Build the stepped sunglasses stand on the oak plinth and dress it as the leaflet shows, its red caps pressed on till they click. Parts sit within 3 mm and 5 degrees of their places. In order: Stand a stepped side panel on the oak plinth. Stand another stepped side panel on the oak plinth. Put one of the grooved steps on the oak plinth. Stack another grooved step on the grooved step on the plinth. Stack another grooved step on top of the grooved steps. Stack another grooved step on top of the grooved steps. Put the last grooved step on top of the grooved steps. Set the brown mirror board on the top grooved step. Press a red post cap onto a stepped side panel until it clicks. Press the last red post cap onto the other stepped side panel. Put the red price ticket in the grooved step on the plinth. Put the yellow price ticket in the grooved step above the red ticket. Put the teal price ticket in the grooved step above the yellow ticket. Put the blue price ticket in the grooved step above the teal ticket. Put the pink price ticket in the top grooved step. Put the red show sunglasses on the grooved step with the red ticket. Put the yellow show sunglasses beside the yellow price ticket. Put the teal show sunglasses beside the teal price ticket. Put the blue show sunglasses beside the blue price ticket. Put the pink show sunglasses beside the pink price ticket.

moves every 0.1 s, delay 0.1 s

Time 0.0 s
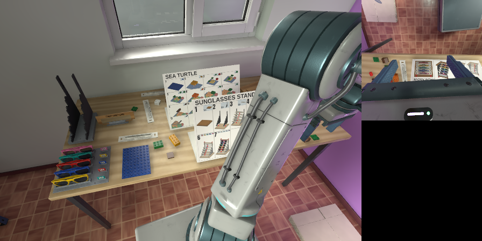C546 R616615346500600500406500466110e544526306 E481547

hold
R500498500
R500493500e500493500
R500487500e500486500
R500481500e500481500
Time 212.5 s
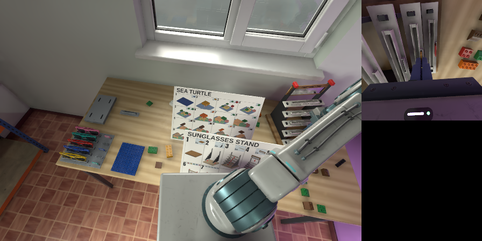C557 R659693361487599499510500400001e613579318 E500557

R502502500501500499500
R502501500500500496500
R500501500500500493500
R498502500501500492500
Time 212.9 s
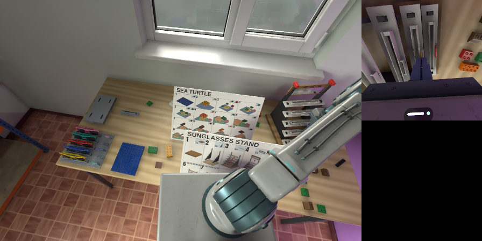C557 R659694361492600499510500400001e612578319 E500557

R498502500501500492500
R499503500
R499503500500500498500
R500503500500500499500
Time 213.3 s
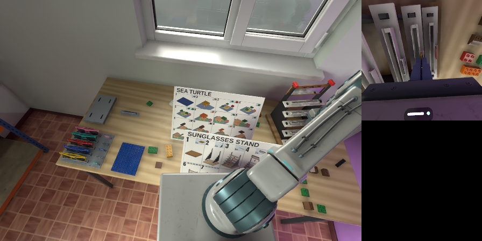C557 R659695361500600500510500400001e610575320 E500557

hold
hold
R499501500500500500513
hold
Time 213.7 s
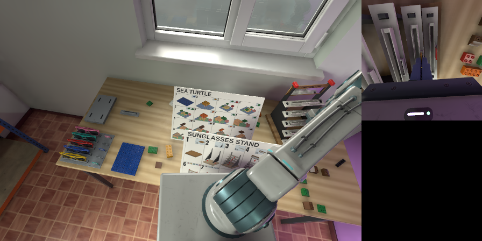C557 R659696361501600500510500400014e610575321 E500557

R500500500
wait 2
R500492500
R498484500
R490482499
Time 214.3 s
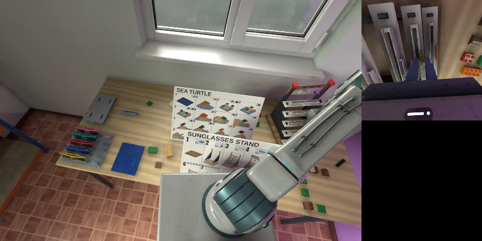C557 R659693361501600500510500400014e609573320 E500557

R480484499e485478502
R470484499500501500500
R463483499
R457481498500501500500
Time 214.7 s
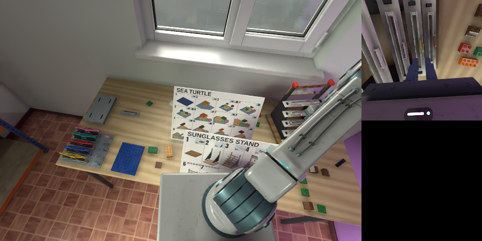C557 R647685360501600500509500400014e601562320 E500557

R451479498500502501500
R448479498
R447480498500501500500
R447482498500502500500
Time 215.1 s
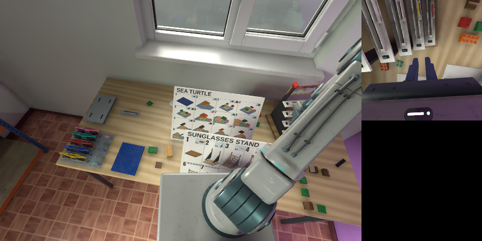C557 R628677359501600501507501400014e588547319 E500557

R447483498
R447484498499501501500
R446485498499501501500e464479498
R446486499500502500500
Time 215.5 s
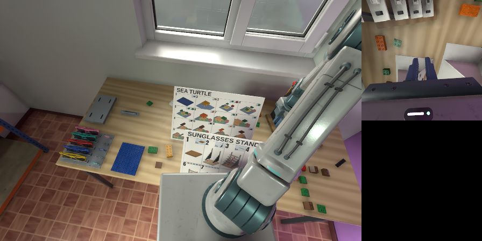C557 R602669358501600500505500400014e573537318 E500557

R446488499500502500500
R445489498
R445491498500501501500
R445493499500502501500
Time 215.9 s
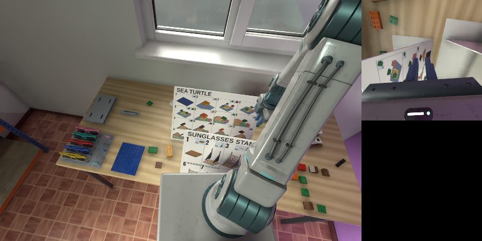C557 R581665357501600501503501400014e559530315 E500557

R444494499
R444496498499501500500
R444497498499502500500
R444498499
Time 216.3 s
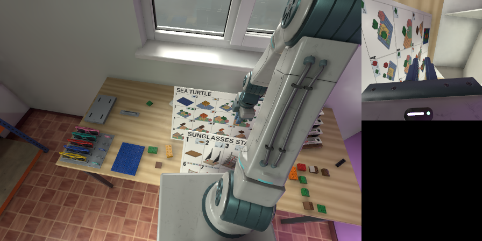C557 R557663356501600500500500400014e546527313 E500557

R445500498500501501500e469498498
R445502497500501501500e469500499
R444502497500502500500e471501500
R444503497e472502501
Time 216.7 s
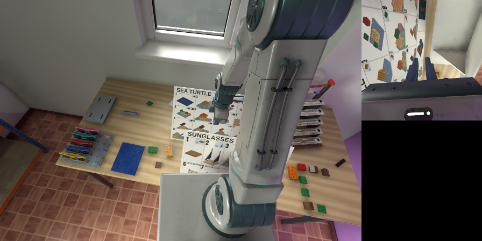C557 R533663355500600500498500400014e532526313 E500557

R445505497500501501500e471504502
R445506497500501501500
R444506497500502500500
R445507495500502500500
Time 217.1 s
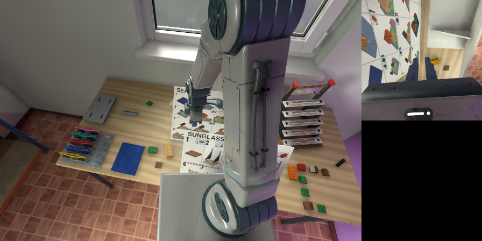C557 R509665353500600500496500400014e519529313 E500557

R445508495
R446509494500501501500
R445509493500502501500
R446510492
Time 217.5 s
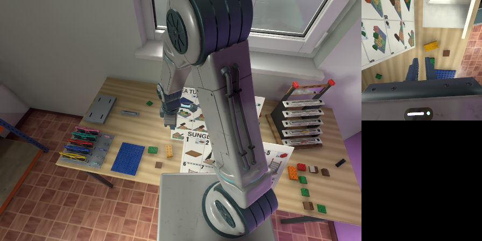C557 R485669351500600500493500400014e505534313 E500557

R446511492500501500500
R446512492500502500500
R447512490
R447513489501501501500e465518491
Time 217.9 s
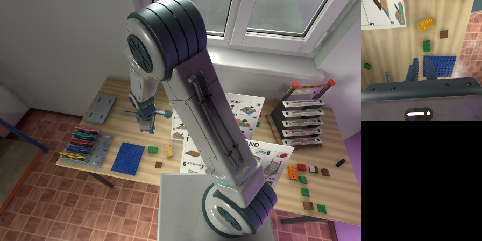C557 R462673347501600500491500400014e490541312 E500557

R447513488501502501500e465520489
R447514486e468522489
R449515486500501500500e469523490
R450515485500501500500e470525490
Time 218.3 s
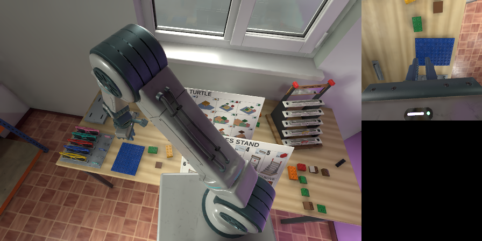C557 R436680340501600500488500401014e475550307 E500557

R449516484500502501500e471526489
R449518484500502501500e472529488
R450518483e472531487
R452520482500501501500
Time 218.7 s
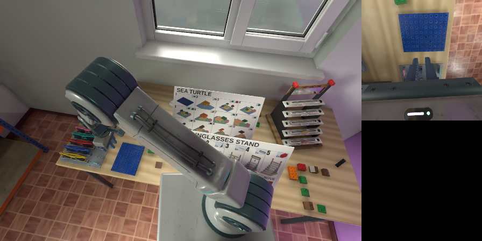C557 R417687334501600500486500401014e463563301 E500557

R453522482500502501500
R456527483
R460531484500501500500
R473532489
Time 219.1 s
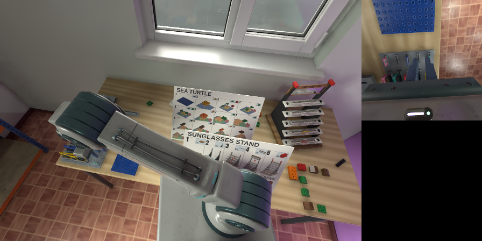C557 R397698326500600500484500401014e453580297 E500557

R487529494500501501500
R497518499
hold
hold
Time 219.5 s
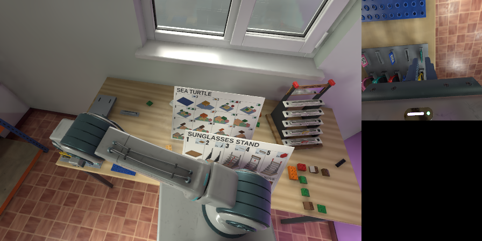C557 R392708324500600500483500401014e450588297 E500557

hold
R500506500
R500512500
R500514500
